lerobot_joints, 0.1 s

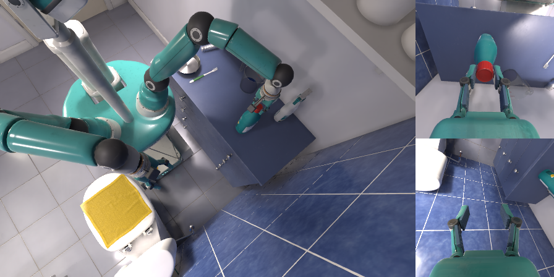R joints -38 10 100 -20 58 24, 434 -17 339, 34 22 -91, -35 93 10, 64. L joints 23 14 80 -19 78 -108, 432 459 259, 1 0 -100, -100 -4 -1, 34. Torso joints 534. Camera 541 18 1028, -16 23 -96, 62 78 8
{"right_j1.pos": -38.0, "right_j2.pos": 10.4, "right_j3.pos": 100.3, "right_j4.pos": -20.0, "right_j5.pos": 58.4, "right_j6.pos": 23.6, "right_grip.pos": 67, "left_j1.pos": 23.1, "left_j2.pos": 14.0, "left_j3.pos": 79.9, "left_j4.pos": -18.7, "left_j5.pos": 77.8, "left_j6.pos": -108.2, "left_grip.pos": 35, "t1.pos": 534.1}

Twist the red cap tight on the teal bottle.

{"right_j1.pos": -38.0, "right_j2.pos": 10.2, "right_j3.pos": 100.3, "right_j4.pos": -20.0, "right_j5.pos": 58.6, "right_j6.pos": 23.6, "right_grip.pos": 67, "left_j1.pos": 22.8, "left_j2.pos": 13.9, "left_j3.pos": 79.6, "left_j4.pos": -18.6, "left_j5.pos": 78.9, "left_j6.pos": -108.4, "left_grip.pos": 63, "t1.pos": 533.6}
